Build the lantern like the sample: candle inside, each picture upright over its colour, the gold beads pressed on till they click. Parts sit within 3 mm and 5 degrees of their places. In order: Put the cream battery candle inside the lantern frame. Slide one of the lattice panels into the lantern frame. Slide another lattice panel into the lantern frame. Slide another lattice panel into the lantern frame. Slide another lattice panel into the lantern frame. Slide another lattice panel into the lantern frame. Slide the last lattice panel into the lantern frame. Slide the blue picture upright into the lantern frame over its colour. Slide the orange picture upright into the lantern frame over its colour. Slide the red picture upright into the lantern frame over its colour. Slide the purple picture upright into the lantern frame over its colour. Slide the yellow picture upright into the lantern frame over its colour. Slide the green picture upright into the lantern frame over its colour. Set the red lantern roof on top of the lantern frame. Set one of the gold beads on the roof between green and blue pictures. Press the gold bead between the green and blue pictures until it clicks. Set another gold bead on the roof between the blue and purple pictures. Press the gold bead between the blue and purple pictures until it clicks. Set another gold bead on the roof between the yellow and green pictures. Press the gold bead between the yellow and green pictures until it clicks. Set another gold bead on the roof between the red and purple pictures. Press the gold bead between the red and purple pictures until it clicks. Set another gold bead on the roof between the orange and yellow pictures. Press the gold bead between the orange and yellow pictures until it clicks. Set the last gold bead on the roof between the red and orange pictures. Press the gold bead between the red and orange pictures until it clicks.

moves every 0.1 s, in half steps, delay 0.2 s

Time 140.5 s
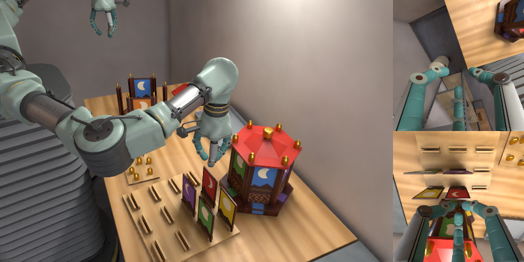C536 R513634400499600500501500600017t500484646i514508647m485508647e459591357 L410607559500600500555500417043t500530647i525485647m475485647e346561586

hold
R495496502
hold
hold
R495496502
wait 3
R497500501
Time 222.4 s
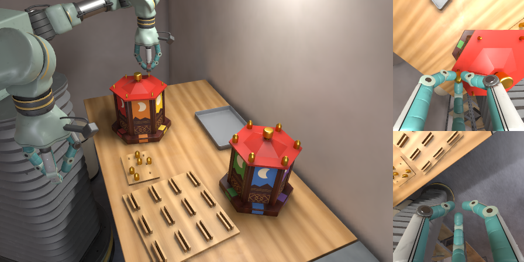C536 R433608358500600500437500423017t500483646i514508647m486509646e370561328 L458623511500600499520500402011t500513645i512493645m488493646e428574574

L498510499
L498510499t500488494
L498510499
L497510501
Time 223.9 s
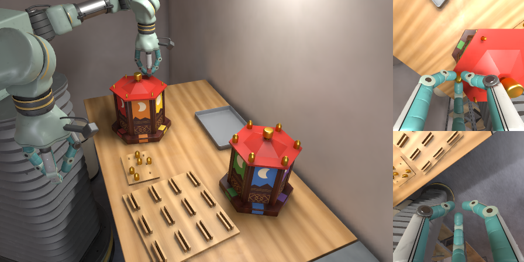C536 R433608358500600500437500423017t500483646i514508647m486509646e370561328 L458627511500600500520500402012t500514646i512493645m487493646e428576574

Li502499499m498499499
hold
hold
Lt500502500i502499501m498499501
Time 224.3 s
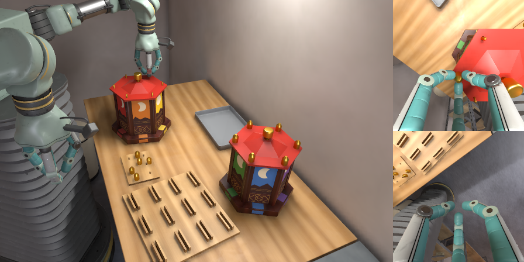C536 R433608358500600500437500423017t500483646i514508647m486509646e370561328 L458627511500600500520500402017t500517646i514492645m485492646e428576574

L498492499i502499501
L498480499t500502500i502498501m498499501
L498470499t500497501i498501501m503502501
L496466499
L496472499503500499500m504502500
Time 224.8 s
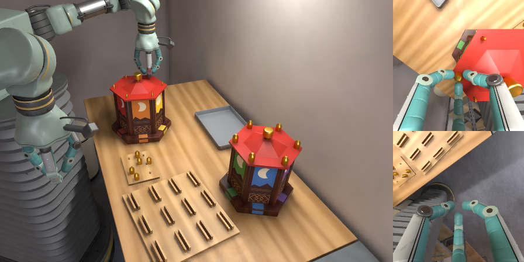C536 R433608358500600500437500423017t500483646i514508647m486509646e370561328 L458625511500600499520500402021t500519646i516491646m484491646e428575574

Lt500495500i496502500m505503500
L497494501t500495500i496502500m505503500
L499508502500500500500t500495500i496502500m505503500
L497518501t500495500i496503500m505503500
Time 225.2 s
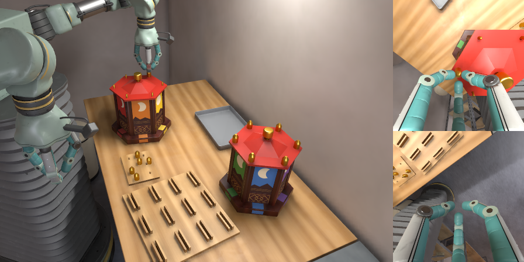C536 R433608358500600500437500423017t500483646i514508647m486509646e370561328 L458622511500600501520500402011t500513647i512493647m489494647e428574573

L497524501t500495500i496503500m505503500
L497524501t500495500i496503500m505503500
L497524501t500494497i492504496m509505495
L499526502
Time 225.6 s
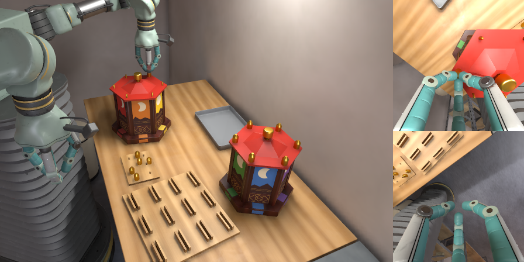C536 R433608358500600500437500423017t500483646i514508647m486509646e370561328 L458624511500600500520500402003t500509647i509495647m492495648e428575574

hold
Li492505495
hold
hold
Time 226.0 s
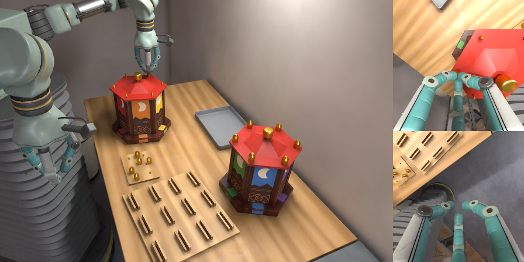C536 R433608358500600500437500423017t500483646i514508647m486509646e370561328 L458624511501600500520500402003t500508646i510494647m492495647e428575574

L499510502
L499494502
L500464500
L498436493t500497498i494504497m506504496
L497424467498496499500t500499500i500499500m502501499
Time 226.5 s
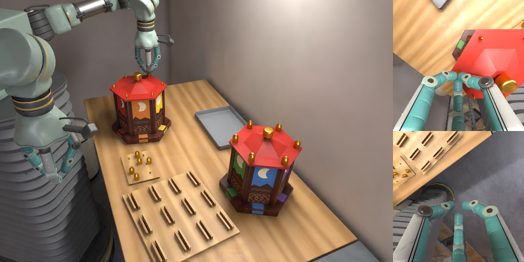C536 R433608358500600500437500423017t500483646i514508647m486509646e370561328 L458623511500600501520501402001t500507646i508495646m492495647e428574573

L494432434500492500500t500506501i507496502m494496501
L495456392500488500500t500514500i513492501m487493500
L497476363500486500500t500514500i510494501
L497498344500484500500t500510500i507496500
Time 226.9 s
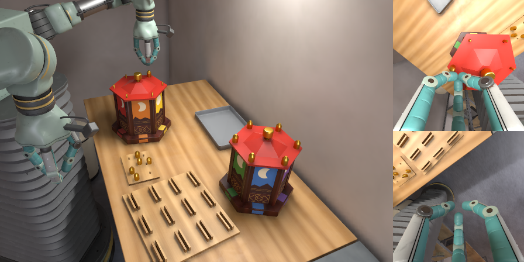C536 R433608358500600500437500423017t500483646i514508647m486509646e370561328 L458612499500600500524500403015t500515646i514491646m487492646e433568566

L496516337500484500500m496498500
L495538339500484500500
L494554347498484499500
L494566364498486499500
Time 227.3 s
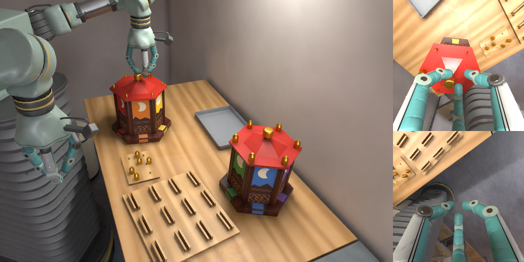C536 R433608358500600500437500422017t500483646i514508647m486509646e370561328 L458616473500600501533501406028t500522646i519489646m481489646e445567544

L495574379498488499500
L497592397498490499500
L497614408498490499500
L497630416498490499500
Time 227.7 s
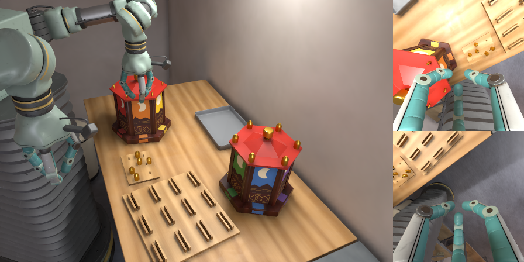C536 R433608357500600500437500423017t500483646i514508647m486509646e370561328 L457626455500600501539501408028t500522646i519489646m481489646e452575524

L496636422498492499500
L495626437498494499500
L496610454498496499500
L497580473
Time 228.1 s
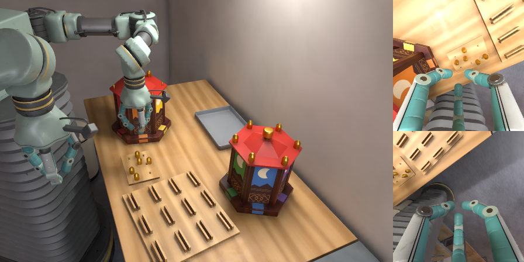C536 R433608357500600500437500423017t500483646i514508647m486509646e370561328 L457648441499600501543501410028t500522646i519489646m481489646e454589512

L498556489
L498532499
L499518502
hold
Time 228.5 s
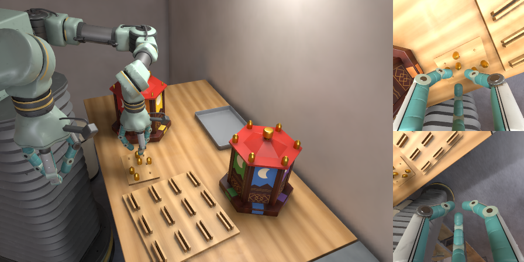C536 R433608358500600500437500423017t500483646i514508647m486509646e370561328 L457660438500600500544500410028t500522646i519489646m481489646e454597508

hold
hold
hold
hold
hold
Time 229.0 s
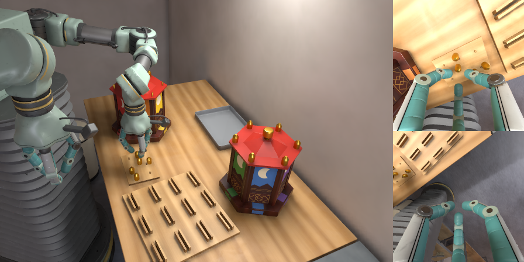C536 R433608357500600500437500423017t500483646i514508647m486509646e370561328 L457661438500600500544500410028t500522646i519489646m481489646e454598508

L498496506
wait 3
L499498504
hold
hold
L497508503
L497522501
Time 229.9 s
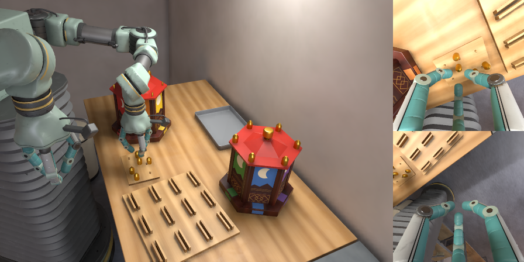C536 R433608357500600500437500423017t500483646i514508647m486509646e370561328 L457661438500600500544500410028t500522646i519489646m481489646e454597509

L497538501e496536494
L497548501t500496500i497502500m503502500
L497548501i496503500m504502500
L497538501t500496500
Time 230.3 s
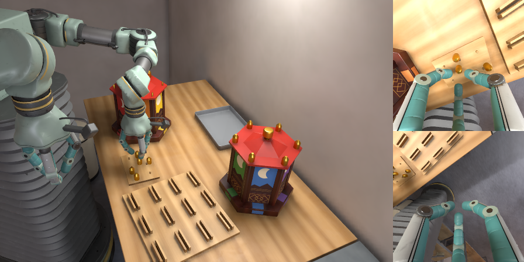C536 R433608357500600500437500423017t500483646i514508647m486509646e370561328 L457665438500600500544500410028t500522646i519489646m481489646e453602508

L497524501t500496500i496503500m504502500
Lt500499500i499501500m501501500
Lt500491496i487507494m512507494
Lt500498500i498501500m502501500
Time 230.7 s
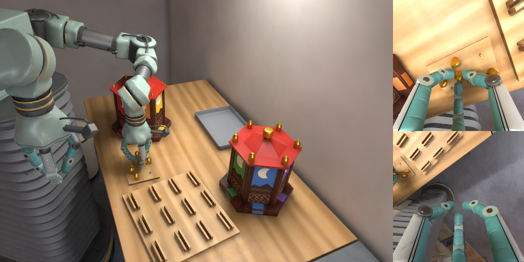C536 R433608357500600500437500423017t500483646i514508647m486509646e370561328 L457671438500600500544500410018t500516646i515492647m485491646e453605508

Lt500492496i489506494m510506494
Lt500484492i480512487m520512487
L499490504t500479487i474515480m526515480
L499478504t500481489i476514482m524514483
